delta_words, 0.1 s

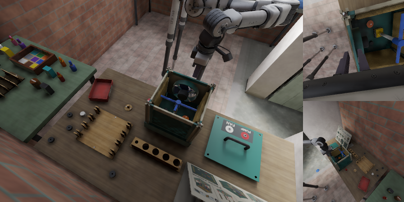R 215 477 465, 0 100 0, -44 0 -90, 22. Base. Camera 748, 3 84 54, 100 -3 0

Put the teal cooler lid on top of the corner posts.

R right 13 up 20 near 15 tipaway 0 open 14
